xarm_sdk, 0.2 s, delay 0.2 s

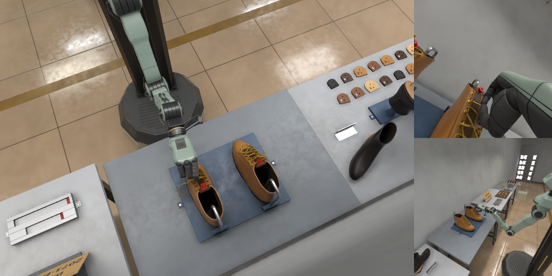R 781 110 163, 70 4 -71, 71 1 70, 0, tips 22 48 129, 25 64 131, 8 54 76, -14 51 68. Camera 1082 100 1236, -38 8 -92, 23 97 -2
arm.set_servo_cartesian([780.8, 110.4, 163.2, 135.4, -1.2, 92.1])
arm.set_gripper_position(0)
arm.move_thumb(21.9, 47.8, 128.9)
arm.move_index(25.0, 63.6, 131.0)
arm.move_middle(7.9, 53.6, 76.0)
arm.move_ring(-13.6, 51.3, 67.7)

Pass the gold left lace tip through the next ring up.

arm.set_servo_cartesian([782.0, 111.8, 162.5, 135.4, -1.2, 92.1])
arm.set_gripper_position(2)
arm.move_thumb(23.2, 54.7, 125.2)
arm.move_index(26.8, 57.3, 127.4)
arm.move_middle(7.9, 53.6, 75.9)
arm.move_ring(-13.5, 50.5, 68.2)
